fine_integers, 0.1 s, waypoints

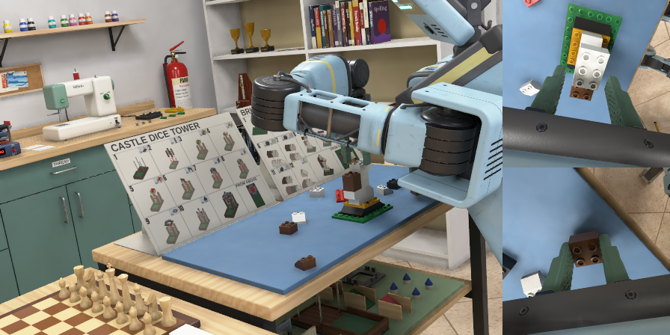R 357 -144 862, 1 0 -100, -84 55 -1, 31. L 429 13 972, 0 0 -100, -100 1 0, 48. Base. Camera -439 1209 1328, 70 -68 -23, -71 -69 -12
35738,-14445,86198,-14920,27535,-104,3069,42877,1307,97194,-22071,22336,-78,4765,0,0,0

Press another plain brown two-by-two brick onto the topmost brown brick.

37184,-11633,92198,-16740,26547,-195,0,47182,6916,98194,-24282,19973,-30,4765,-37,-17,-1
